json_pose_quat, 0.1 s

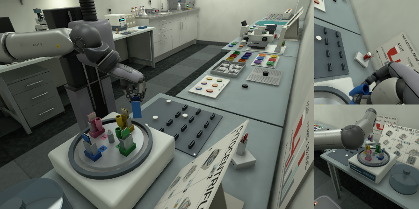R 523 -241 231, 2 0 -100, 82 58 1, 6, tips 12 26 105, 13 53 105, 5 37 57, -8 35 50. Base. Camera 855 -568 489, -52 67 -52, 81 59 -5
{"arm": {"position": [0.523, -0.241, 0.231], "rotation": [0.007, 0.461, 0.888, 0.003], "gripper": 0.006, "thumb": [0.012, 0.026, 0.105], "index": [0.013, 0.053, 0.105], "middle": [0.005, 0.037, 0.057], "ring": [-0.008, 0.035, 0.050]}, "base": [0.000, 0.000, 0.000]}

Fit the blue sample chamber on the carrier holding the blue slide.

{"arm": {"position": [0.500, -0.312, 0.244], "rotation": [0.001, 0.613, 0.790, -0.004], "gripper": 0.000, "thumb": [0.013, 0.033, 0.103], "index": [0.014, 0.048, 0.104], "ring": [-0.008, 0.034, 0.051]}}
